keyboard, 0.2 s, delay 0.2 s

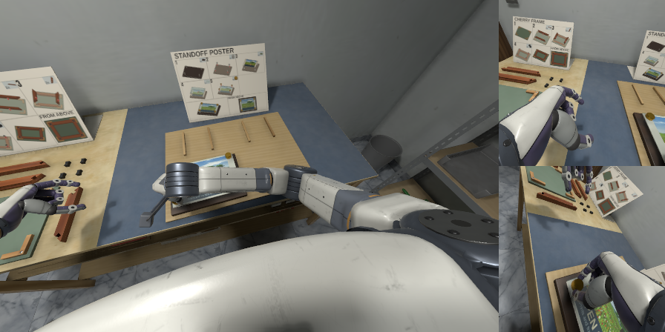R -245 515 215, -1 100 0, -87 0 50, 11, tips 15 28 125, 16 63 126, 7 44 69, -10 42 62, -22 41 56. L -485 434 190, 48 77 42, 66 0 -75, 38, tips 11 -9 124, 21 -88 125, 5 -36 72, -9 -34 63, -20 -35 59. Base. Head -15 56. Camera 584, 0 83 56, 100 0 0

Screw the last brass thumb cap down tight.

R> z7 thumb -5 -2 -1 index 3 1 -1 L> x1
